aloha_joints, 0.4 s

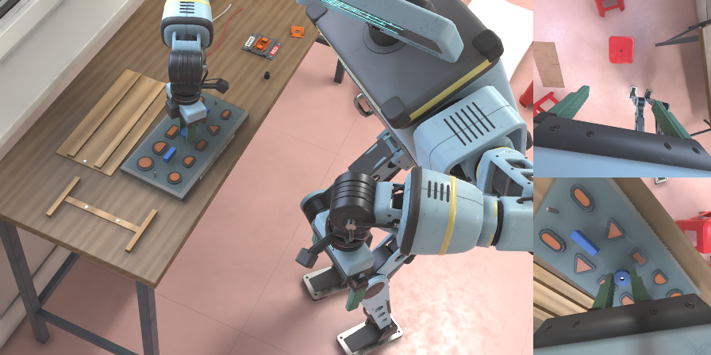R joints 124 53 -109 117 -97 74 61, 448 -247 46, 0 0 -100, -7 100 0, 27. L joints 11 122 33 112 121 -87 36, 429 364 306, 0 0 -100, 0 -100 0, 110. Torso joints 344. Base. Camera 919 911 1456, -32 -53 -78, -90 44 7
[0.192, 2.137, 0.578, 1.954, 2.117, -1.512, 0.630, 1.00, 2.158, 0.927, -1.910, 2.049, -1.693, 1.286, 1.060, 0.24, 0.344, 0.000, 0.000, 0.000]

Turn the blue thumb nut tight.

[0.197, 2.137, 0.579, 1.953, 2.119, -1.516, 0.629, 1.00, 2.150, 0.933, -1.891, 2.053, -1.695, 1.298, 1.945, 0.13, 0.342, 0.000, 0.000, 0.000]
